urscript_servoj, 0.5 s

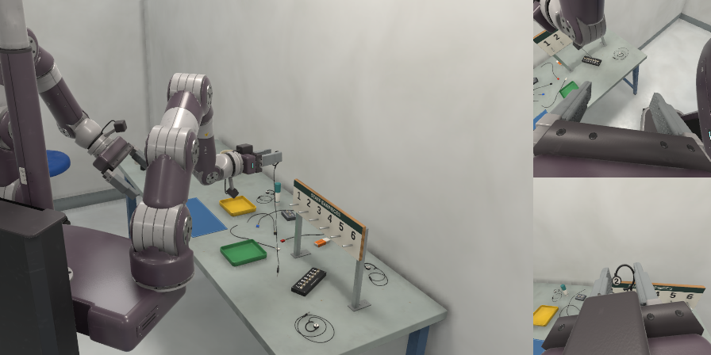R joints -14 34 16 109 47 -72 -24, 608 -206 429, 87 -49 -4, -48 -86 15, 38. L joints 2 -4 14 140 76 49 21, 322 34 416, 20 -73 -65, -97 -4 -25, 94. Torso joints 846. Base. Camera -763 -735 1024, 85 34 -41, 38 -92 3
servoj([-0.2521, 0.5947, 0.2706, 1.8974, 0.8157, -1.2626, -0.4204]) # right
rq_move(151) # right
servoj([0.0337, -0.0714, 0.2399, 2.4433, 1.3352, 0.8638, 0.3685]) # left
rq_move(0) # left
set_torso([0.846])
set_base([0.000, 0.000, 0.0000])

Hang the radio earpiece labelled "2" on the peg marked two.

servoj([-0.2511, 0.5933, 0.2712, 1.8990, 0.8148, -1.2633, -0.4188]) # right
rq_move(167) # right
servoj([0.0310, -0.0733, 0.2399, 2.4448, 1.3372, 0.8621, 0.3689]) # left
set_base([0.041, 0.065, -0.1053])
